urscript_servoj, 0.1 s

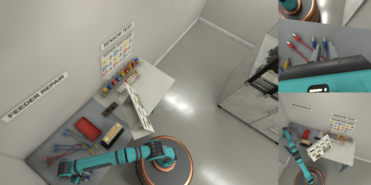R joints -51 23 78 13 105 27, 480 598 33, -44 -20 -87, -42 91 0, 27. Camera 302 538 1339, 22 -48 -85, -77 -62 15
servoj([-0.8933, 0.4029, 1.3530, 0.2275, 1.8349, 0.4710])
rq_move(193)

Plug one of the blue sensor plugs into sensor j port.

servoj([-0.8979, 0.3905, 1.3969, 0.2274, 1.8017, 0.4676])
